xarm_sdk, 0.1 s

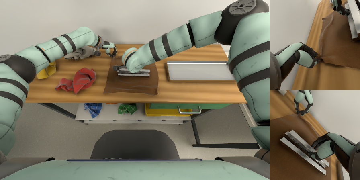R 510 7 883, 2 0 -100, 100 -9 2, 17, tips 13 25 104, 18 54 105, 3 55 105. L 631 142 867, 2 -2 -100, -63 78 -3, 0, tips 13 -37 102, 19 -47 105, 4 -45 103. Base. Head 0 55. Camera 127 1 1355, 47 0 -88, 0 -100 0
right.set_servo_cartesian([509.7, 7.1, 882.7, 179.1, 0.1, 84.6])
right.set_gripper_position(182)
right.move_thumb(12.7, 24.7, 104.0)
right.move_index(18.0, 54.2, 104.8)
right.move_middle(3.3, 55.0, 104.9)
left.set_servo_cartesian([631.5, 141.6, 867.3, -178.4, -0.1, -141.1])
left.set_gripper_position(0)
left.move_thumb(12.6, -36.6, 102.0)
left.move_index(18.6, -47.1, 104.7)
left.move_middle(4.1, -44.7, 102.7)
base.move(0.0, 0.0, 0.0)
head.move(-0.1, 55.0)

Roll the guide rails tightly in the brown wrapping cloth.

right.set_servo_cartesian([509.7, 7.1, 882.6, 179.1, 0.1, 84.6])
right.set_gripper_position(269)
right.move_thumb(12.7, 18.5, 104.0)
right.move_index(18.1, 60.2, 104.8)
right.move_middle(3.3, 60.2, 104.9)
left.set_servo_cartesian([631.7, 141.6, 867.2, -178.4, -0.1, -141.1])
left.move_thumb(14.7, -45.1, 98.5)
left.move_index(16.9, -38.1, 101.4)
left.move_middle(4.1, -44.3, 102.5)
base.move(0.0, 0.2, 0.0)
head.move(-0.3, 55.0)
